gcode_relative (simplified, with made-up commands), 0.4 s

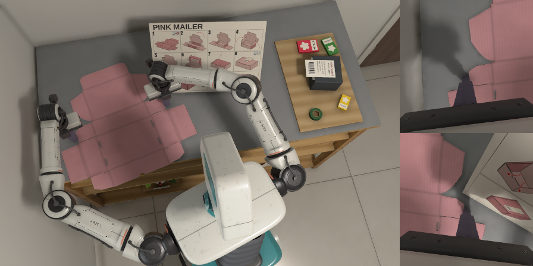R 547 -29 12, 0 0 -100, -8 -100 0, 0. L 580 354 12, 0 1 -100, -8 -100 -1, 0. Base. Camera -39 131 1373, 28 -15 -95, -47 -88 0

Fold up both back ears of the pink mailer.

T1 G91 G1 X6.4 Y-10.2 Z0.5 A-0.2 B0.2 C2.4 S0.1
T2 G91 G1 X-9.3 Y-8.6 Z0.6 A0.0 B-0.1 C2.2 S0.2
